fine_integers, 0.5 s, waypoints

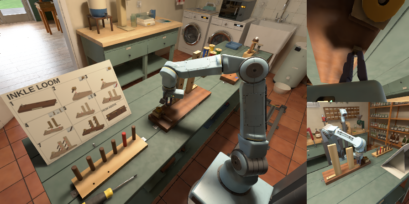R 514 41 53, -1 -5 -100, 83 56 -4, 10. Camera 140 576 601, 51 -57 -65, -72 -70 5
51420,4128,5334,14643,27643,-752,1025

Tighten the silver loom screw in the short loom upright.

51484,3645,5332,26437,16281,-490,0
